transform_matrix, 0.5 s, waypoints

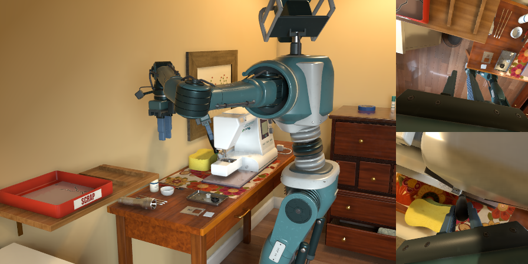R 516 -302 947, -29 -15 -95, -55 83 4, 25. L 359 328 1095, 1 0 -100, 1 -100 0, 24. Base. Camera -365 1397 1382, 48 -85 -21, -87 -49 -2
right matrix: -0.782 -0.552 -0.290 0.516 -0.533 0.833 -0.151 -0.302 0.325 0.037 -0.945 0.947; gripper: 0.025
left matrix: 1.000 0.006 0.006 0.359 0.006 -1.000 -0.005 0.328 0.006 0.005 -1.000 1.095; gripper: 0.024
base: 0.000 0.000 0.000

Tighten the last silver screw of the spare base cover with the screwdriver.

right matrix: 0.138 -0.948 -0.287 0.518 -0.984 -0.099 -0.148 -0.302 0.112 0.303 -0.946 0.947; gripper: 0.000
left matrix: 1.000 0.006 0.006 0.358 0.006 -1.000 -0.005 0.327 0.006 0.005 -1.000 1.095; gripper: 0.025
